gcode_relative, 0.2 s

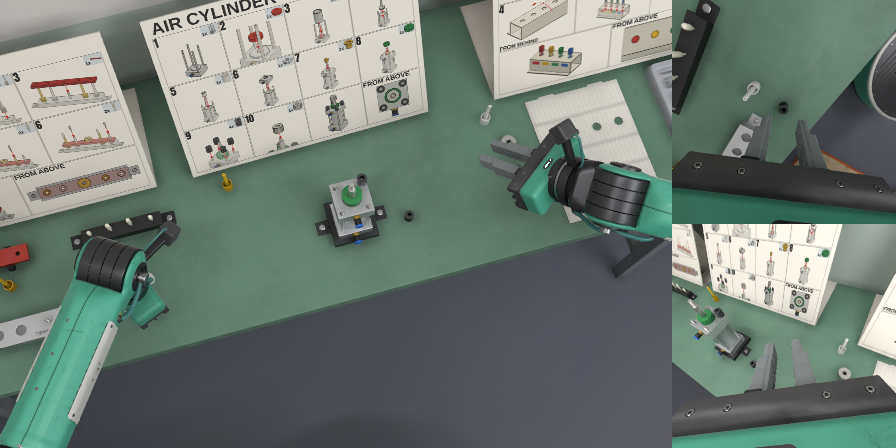R 683 -184 190, 67 48 -57, 58 -81 0, 19. L 643 375 77, 0 0 -100, -93 -38 0, 30. Camera 291 169 1373, 29 -8 -95, -28 -96 0

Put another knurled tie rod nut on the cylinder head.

T2 G91 G1 X0.1 Y0.3 Z-15.2
